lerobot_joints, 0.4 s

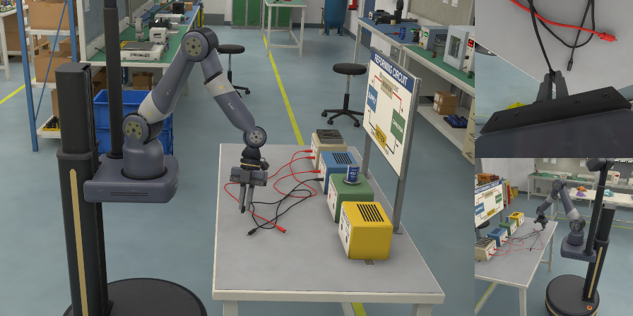R joints 22 41 100 -33 44 113, 411 -228 69, -12 -35 -93, 94 -34 1, 10. Torso joints 503. Base. Camera 343 -1799 853, 2 93 -37, 100 -1 3
{"j1.pos": 21.6, "j2.pos": 40.7, "j3.pos": 99.5, "j4.pos": -32.5, "j5.pos": 43.7, "j6.pos": 113.2, "grip.pos": 9, "t1.pos": 503.5, "forward.pos": 0.0, "left.pos": 0.0, "turn_left.pos": 0.0}

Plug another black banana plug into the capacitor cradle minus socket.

{"j1.pos": 19.5, "j2.pos": 38.2, "j3.pos": 98.0, "j4.pos": -32.3, "j5.pos": 41.8, "j6.pos": 97.7, "grip.pos": 0, "t1.pos": 503.5, "forward.pos": 0.0, "left.pos": 0.0, "turn_left.pos": 0.0}
